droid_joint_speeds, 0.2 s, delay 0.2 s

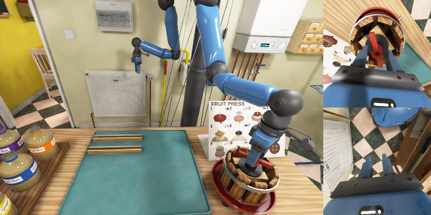R joints 14 -22 133 0 -111 -14, 284 -267 200, 0 0 -100, 0 100 0, 30. L joints 81 30 71 0 -101 -162, 162 744 202, 0 0 -100, 99 17 0, 52. Torso joints 829. Base. Camera 625 925 617, -37 -76 -53, -91 41 5

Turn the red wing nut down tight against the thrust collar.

[-0.01, 0.00, 0.00, 0.00, 0.00, 0.01, 0.68, 0.00, 0.17, 0.10, 0.00, -0.27, 0.00, 0.44, 0.000, 0.000, 0.000, 0.00]
